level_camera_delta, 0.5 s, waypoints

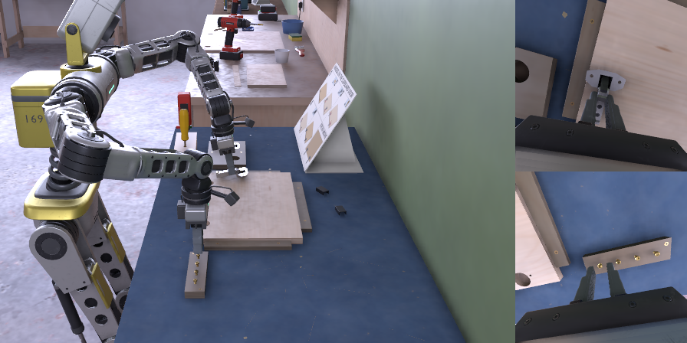R -133 742 1273, 0 100 0, 2 0 -100, 22. L -73 753 1760, 18 98 2, 8 0 -100, 15. Base. Camera 1647, 0 40 92, 100 -1 0

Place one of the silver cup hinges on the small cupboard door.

L497472493500500500485 B500500500
